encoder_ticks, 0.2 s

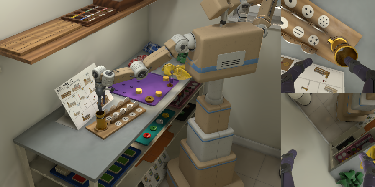R joints -30 142 19 111 -52 32 56, 361 -387 328, 0 0 -100, 0 100 0, 126, tips 0 -74 146, 0 74 147. L joints 2 58 104 40 -65 -105 -61, 55 783 160, 0 0 -100, -89 46 0, 67, tips 0 42 146, 0 -41 147. Torso joints 666. Base. Camera -1593 1086 1285, 80 -27 -53, -32 -95 0
1707,3668,2269,3309,1459,2416,2680,126,0,-74,146,0,74,147,2071,2705,3234,2502,1312,853,1354,67,0,42,146,0,-41,147,666,0,0,2048

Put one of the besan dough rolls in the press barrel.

1704,3672,2273,3307,1460,2418,2685,126,0,-74,146,0,74,147,2065,2708,3223,2493,1325,867,1349,68,0,43,146,0,-42,147,666,-25,-23,1994
